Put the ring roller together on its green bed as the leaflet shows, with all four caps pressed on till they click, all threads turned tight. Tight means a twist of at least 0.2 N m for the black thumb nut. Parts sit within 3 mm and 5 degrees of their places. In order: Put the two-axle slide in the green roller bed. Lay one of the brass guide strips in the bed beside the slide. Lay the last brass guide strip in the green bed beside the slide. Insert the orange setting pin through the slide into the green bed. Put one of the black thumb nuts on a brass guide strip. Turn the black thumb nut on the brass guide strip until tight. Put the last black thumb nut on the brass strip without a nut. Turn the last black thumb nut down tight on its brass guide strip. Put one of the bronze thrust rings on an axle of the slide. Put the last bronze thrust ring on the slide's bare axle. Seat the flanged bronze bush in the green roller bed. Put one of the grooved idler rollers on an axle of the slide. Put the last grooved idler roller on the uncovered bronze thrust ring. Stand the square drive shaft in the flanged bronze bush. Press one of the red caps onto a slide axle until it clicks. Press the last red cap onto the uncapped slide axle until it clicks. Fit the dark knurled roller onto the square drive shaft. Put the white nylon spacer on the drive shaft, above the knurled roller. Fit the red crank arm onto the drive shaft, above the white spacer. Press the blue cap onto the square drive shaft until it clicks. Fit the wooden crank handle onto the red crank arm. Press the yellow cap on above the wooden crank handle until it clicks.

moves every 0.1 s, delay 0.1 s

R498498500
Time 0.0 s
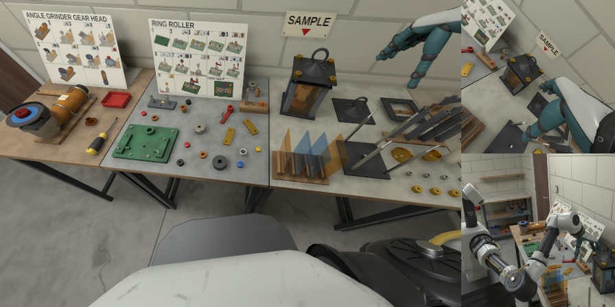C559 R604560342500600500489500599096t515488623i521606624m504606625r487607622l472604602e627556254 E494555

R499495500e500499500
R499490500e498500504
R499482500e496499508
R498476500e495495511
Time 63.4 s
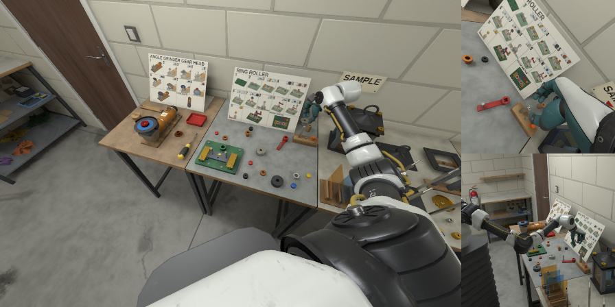C553 R599635399500600499496501600030t515525624i524569625m506570625r490540566l479539560e594597296 E478552

R534557500501512499500
R526551499500510499500
R516538498500507499500
R507523498500504499500
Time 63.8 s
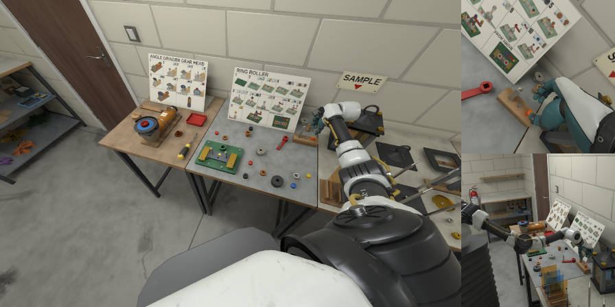C553 R613656400499600500511501599030t515525624i524569625m506570625r490540566l479539560e587600299 E478552

R501510498
hold
hold
hold
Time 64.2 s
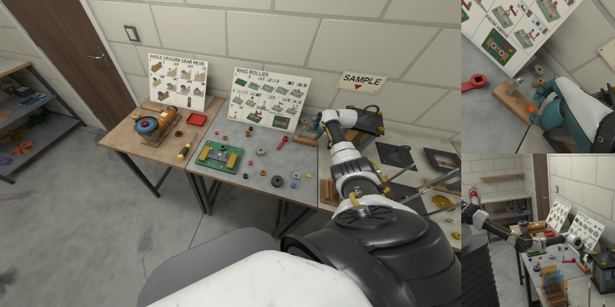C553 R615660400500600500514500599030t515525624i524569625m506570625r490540566l479539560e585601301 E478552

hold
hold
R497497498
hold
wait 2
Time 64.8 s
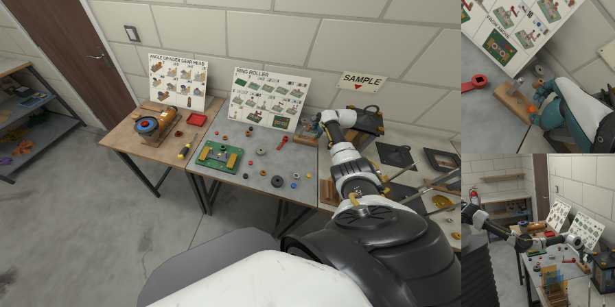C553 R614660400500600500514500599030t515525624i524569625m506570625r490540566l479539560e585601300 E478552

R500505497t500505500i500496500m500496500
R500512496501500500500
R499513496i500496500m500496500
R499508497t500504500i500496500m500496500
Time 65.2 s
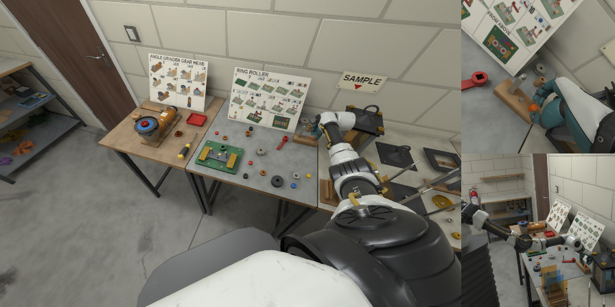C553 R615664399500600500514500599021t515529624i524566625m506566625r490540566l479539560e584602301 E478552

R499503498i500496500m500496500
Rt500503500i500496500m500496500
Rt500504500i500496500m500496500
Rt500504500i500496500m500496500
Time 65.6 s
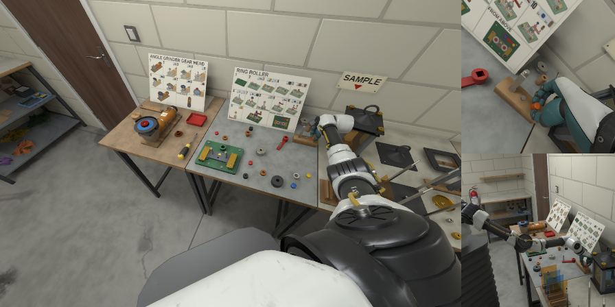C553 R615666399500600500513500599012t515533624i524561625m506561625r490540566l479539560e583602301 E478552

Rt500504500i500496500m500496500
Rt500501500i500499500m500499500
Rt500506498i499498499m500498499r500500499l500500499
R499497498t501512496i499496498m499496498r500500497l500500497
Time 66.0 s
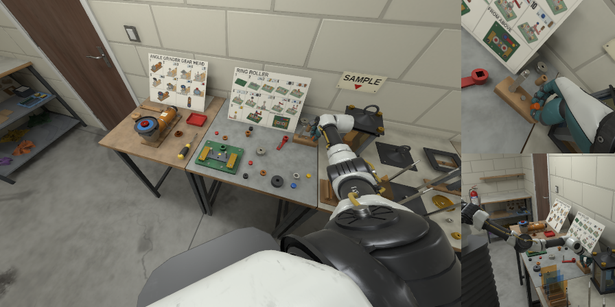C553 R615666399500600500514500599009t515535624i524559625m507559625r490540565l479539559e583602301 E478552

R499495498t501515495i499494498m499494497l501500497
R499492498t501513496r500500497
R499488498t501513496i499492498m500493497r500500497l501501498
R498483497t501512496l500500498
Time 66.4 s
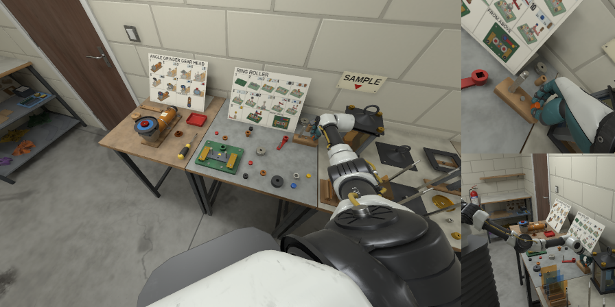C553 R615664399500600500514500599007t515536624i524559625m506559625r490540562l479540556e584602300 E478552

R493475495500501500500r500500497l500500498
R486471490l500500498
R475474482500501500500r500501497l500501498
R464481475500502500500
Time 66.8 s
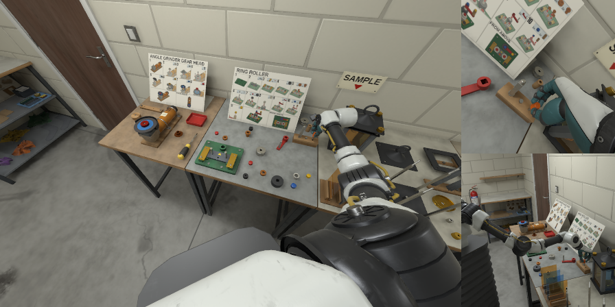C553 R610654396501600500515499599007t515536624i524558625m506559625r490540559l479540553e593602292 E478552

R455488470500502501500l500501498
R447493468500503501500r500501498
R442496466499503501500
R440497467499503501500
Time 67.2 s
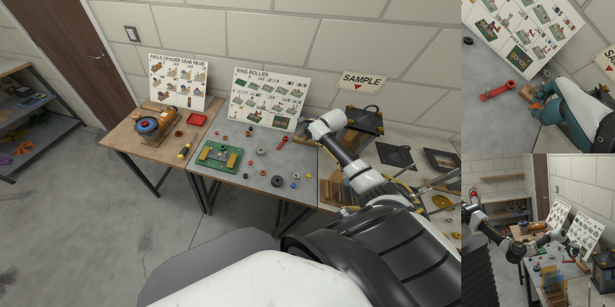C553 R590651384500600501519499598007t515536624i524558625m506559625r490541556l478541551e600604280 E478552

R444497471499503500500r499502499l500501499
R454498477499503500500
R469498485
R485498493
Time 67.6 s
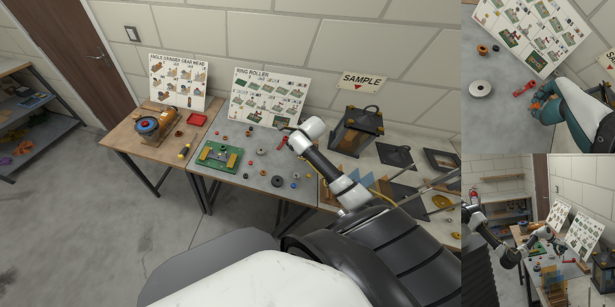C553 R572651374501600500522500598007t515536624i524558625m506559625r490543555l478542550e594613274 E478552

hold
hold
hold
hold
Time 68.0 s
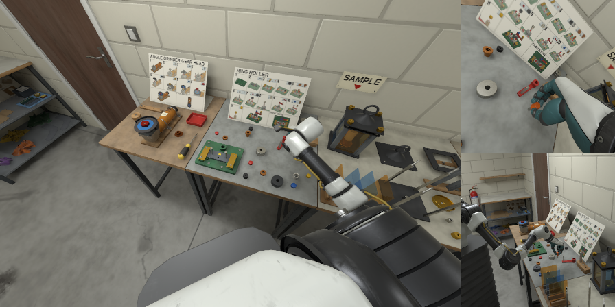C553 R571651374500600500522500598007t515536624i524558625m506559625r490543555l478542550e593614274 E478552

R499499500
R499499501
hold
hold
hold
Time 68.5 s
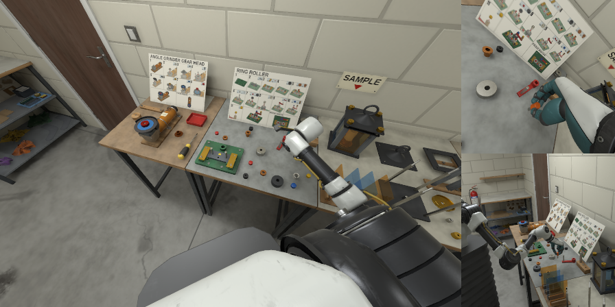C553 R571651374500600500522500598007t515536624i524558625m506559625r490543555l478542550e593614275 E478552

B500500503
B500500515
B499499532
B499498548
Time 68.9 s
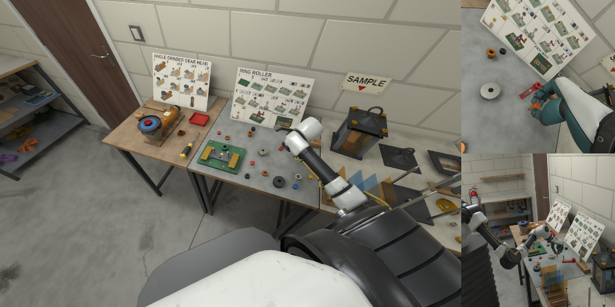C552 R571651374500600500522500598007t515536624i524558625m506559625r490543555l478542550e593614275 E478552

B499498559
B499498565
B499498565
Ri498493497 B499498561
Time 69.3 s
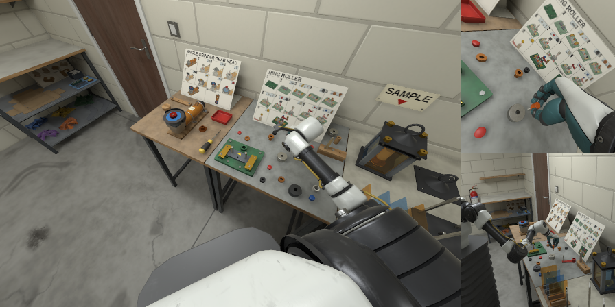C553 R571651374500600500522500598007t515536624i524558625m506559625r490543555l478542550e592614275 E478552

B499499551
B500499536
B500500518
hold
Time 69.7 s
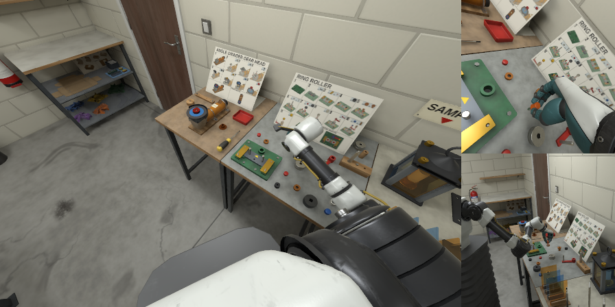C553 R571651374500600499522501598007t515536624i524558625m506559625r490543555l478542550e592614274 E478552

hold
hold
hold
hold
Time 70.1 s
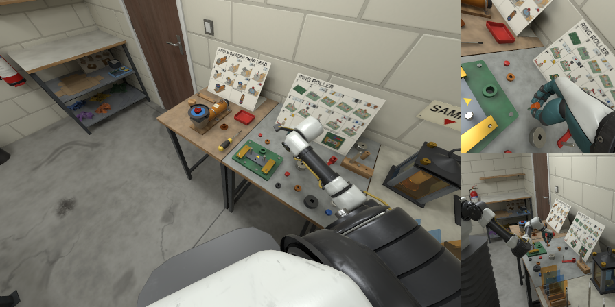C553 R571651374500600500522500598007t515536624i524558625m506559625r490543555l478542550e592614275 E478552

hold
R488497498
R475495497
R458496496
R447499496
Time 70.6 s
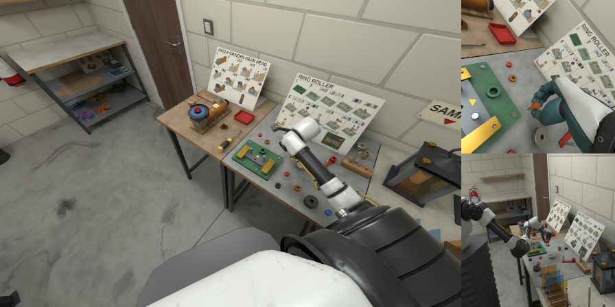C553 R565650374500600500522500598007t515536624i524558625m506559625r490543555l478542550e583620275 E478552

R440502496
R441504496500501500500
R448512491500504500500
R458520486500507500500
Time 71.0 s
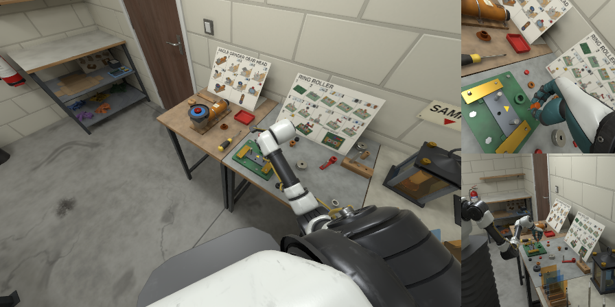C553 R543651372500600500523500597007t515536624i524558625m506559625r490543555l478542550e555632275 E478552

R471521486500506500500
R483515490500504500500
R493507495
R497502498
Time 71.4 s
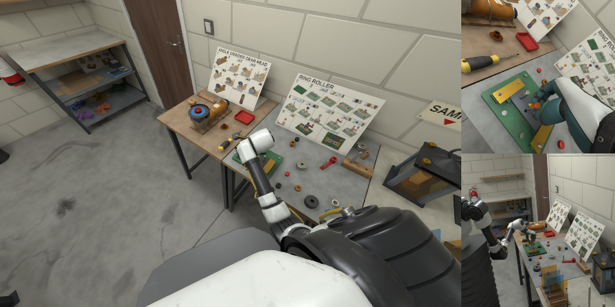C553 R533659368500600500530500595007t515536624i524558625m506559625r490543555l478542550e543634270 E478552

hold
hold
R499499499502500498500
R499499498504500495500
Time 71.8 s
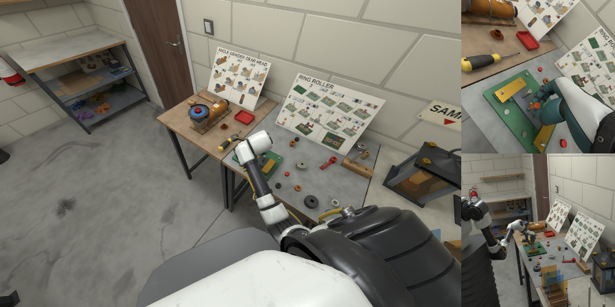C553 R533659367500600500530500595007t515536624i524558625m506559625r490543555l478542550e543634269 E478552

R498500497504500495500
R498499498503500497500
R500501499
R500503499
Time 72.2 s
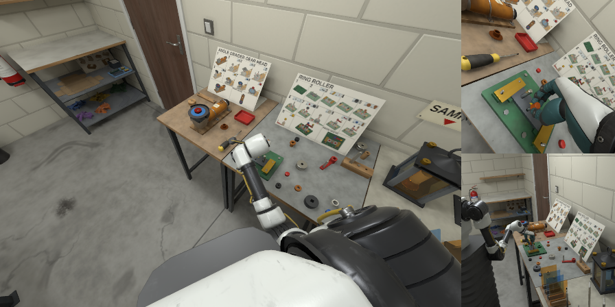C553 R533660367505600505530494595007t515536624i524558625m506559625r490543555l478542550e541635267 E478552

R500505499
R499505499
R499505499
R499504500
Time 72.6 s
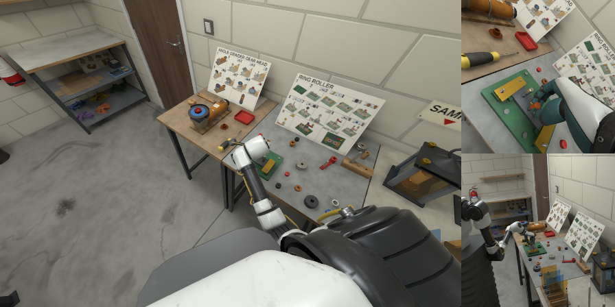C553 R533662367505600504530494595007t515536624i524558625m506559625r490543555l478542550e541635266 E478552

R499504500
R499504500
R499505499
R499505499
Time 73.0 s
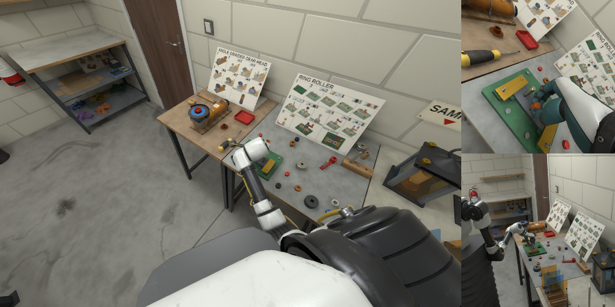C553 R533664367505600504530494595007t515536624i524558625m506559625r490543555l478542550e541635266 E478552

R500505499
R500504499
hold
hold
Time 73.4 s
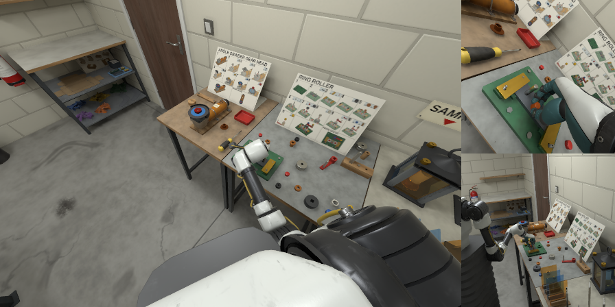C553 R533667367505600504530494595007t515536624i524558625m506559625r490543555l478542550e541635265 E478552

hold
R499498500t501507498i499496498m500496498
R499497500t500501500i500499500m500499500
Rt500498500i500502500m500502500
R499495499t500496500i500504500m500504500
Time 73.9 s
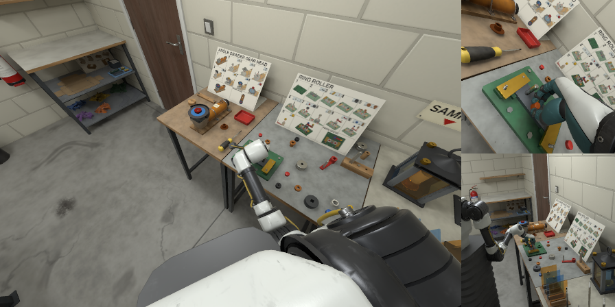C553 R533667367505600504530494595010t515534624i524559625m506560625r490543555l478542550e541635265 E478552

R499491499t500491500i500509500m500509500r500499502l500499501
R500485500t500486500i500513500m500513500r500498504l500499503
R504478507t500490500m500509500r500497505l501498506
R511473516499500500500r500499506l501499504
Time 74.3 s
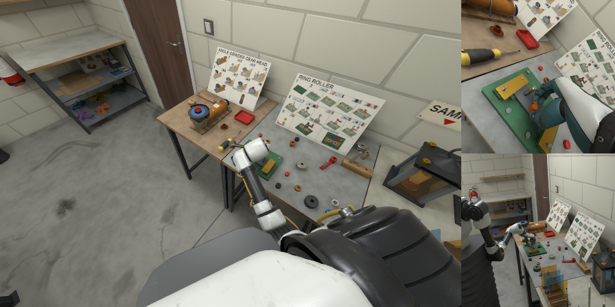C553 R533663367505600505530494595032t515524624i524570625m506571625r490541558l478541553e542635267 E478552

R522476528499499501500
R533483536r500500504l500500502
R544492538499500501500r500500502
R550499535r500500502l500500502
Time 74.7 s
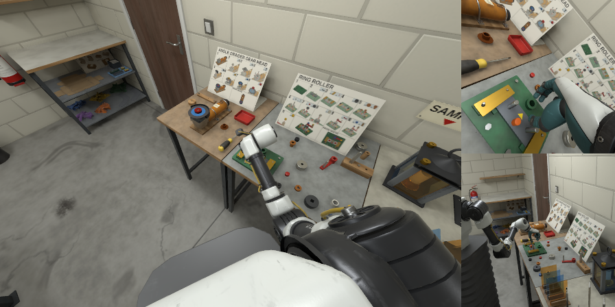C553 R543655379504600503529496595037t515521624i524573625m506573625r490540564l478540557e554629281 E478552

R553503530
R554504526500500501500
R556504524l501500501
R557503523500499501500
